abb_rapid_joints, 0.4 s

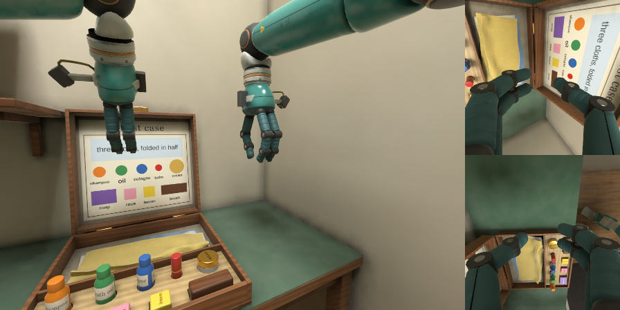R joints 111 20 -75 28 -85 97 6, 626 -57 232, 0 -2 -100, -90 -44 1, 40, tips 0 -29 146, 12 28 147, -12 28 147. L joints 90 57 -56 102 -118 100 81, 580 210 265, 49 20 -85, 78 33 53, 30, tips 0 24 145, 12 -23 147, -12 -23 147. Torso joints 468. Base. Head 0 7. Camera 200 0 279, 99 0 -12, 0 -100 0
T_ROB_R: MoveAbsJ [110.7,19.5,-75.4,28.0,-85.1,96.8,5.6], vmax, fine, tool0;
T_ROB_R: g_MoveTo 39.8;
T_ROB_R: Set_thumb [0.0,-28.8,145.6];
T_ROB_R: Set_index [11.5,28.1,146.6];
T_ROB_R: Set_middle [-11.5,28.2,146.5];
T_ROB_L: MoveAbsJ [90.3,57.3,-55.6,102.1,-118.0,99.7,81.1], vmax, fine, tool0;
T_ROB_L: g_MoveTo 29.6;
T_ROB_L: Set_thumb [0.0,23.8,145.3];
T_ROB_L: Set_index [11.5,-23.2,146.7];
T_ROB_L: Set_middle [-11.5,-22.7,146.6];
Set_torso [467.5];
Set_base [0.0,0.0,0.0];
Set_head [-0.1,6.8];

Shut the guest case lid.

T_ROB_R: MoveAbsJ [110.8,19.8,-75.3,28.7,-85.1,96.8,6.0], vmax, fine, tool0;
T_ROB_R: g_MoveTo 39.6;
T_ROB_R: Set_thumb [0.0,-28.0,145.6];
T_ROB_R: Set_index [11.5,28.2,146.5];
T_ROB_R: Set_middle [-11.5,27.5,146.4];
T_ROB_L: MoveAbsJ [92.1,57.2,-55.3,100.8,-118.2,100.1,80.1], vmax, fine, tool0;
T_ROB_L: g_MoveTo 29.7;
T_ROB_L: Set_thumb [0.0,23.9,145.3];
T_ROB_L: Set_index [11.5,-23.4,146.6];
Set_base [-0.3,0.0,0.0];
Set_head [-0.1,6.9];
